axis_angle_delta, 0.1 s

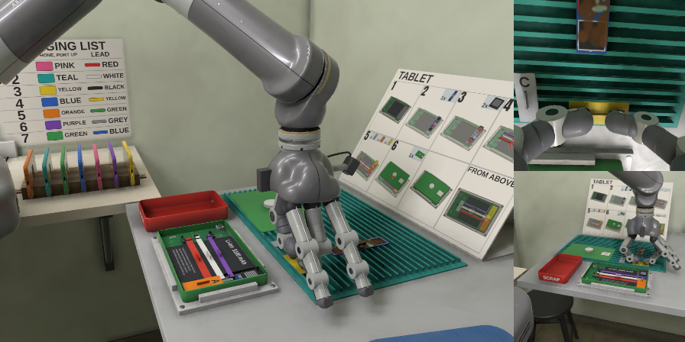R 515 -364 818, 0 -3 -100, -17 -99 3, 10, tips 0 -18 158, 30 124 157, 0 16 161, -30 124 157. Camera 146 -830 1152, 51 81 -31, 85 -53 0

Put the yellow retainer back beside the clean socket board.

position: -0.1 0.0 0.5; rotation: 0.00 0.00 1.00 2.0; gripper: 0.8; thumb: 0.0 0.0 -0.1; index: 0.0 -0.7 0.6; middle: 0.0 -0.3 -0.2; ring: 0.0 -0.3 0.3
